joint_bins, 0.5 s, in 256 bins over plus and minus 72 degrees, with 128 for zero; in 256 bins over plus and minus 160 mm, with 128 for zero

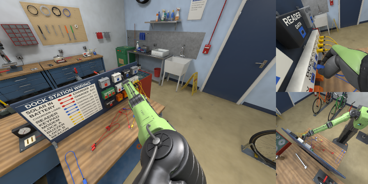R joints 53 44 28 -47 103, 606 -718 216, 71 -13 -70, -37 -91 -20, 2, tips 14 36 123, 16 60 125, 7 45 63, -10 43 56. Torso joints 850. Base. Head -60 36. Camera 92 -78 742, 41 -70 -58, -86 -50 0

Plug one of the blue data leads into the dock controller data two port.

130 127 126 132 128 0 127 127 128 128 128 128 128 128 128 128 128 128 128 128 128 128 128 128
